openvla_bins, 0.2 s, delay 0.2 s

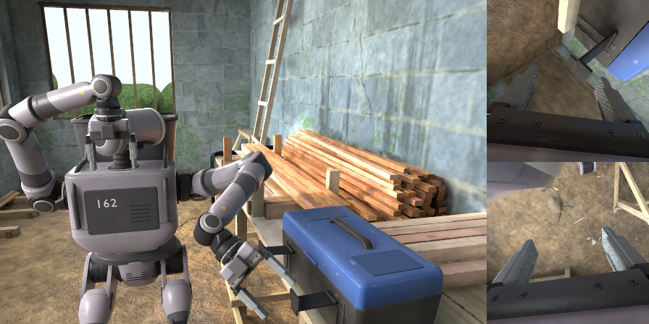R -353 7 902, 0 97 23, 98 -5 20, 94. L 69 286 704, 72 62 -30, 64 -77 -6, 83. Camera 552, 0 -97 -23

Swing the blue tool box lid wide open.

128 128 128 128 128 128 255 132 120 141 147 133 109 77
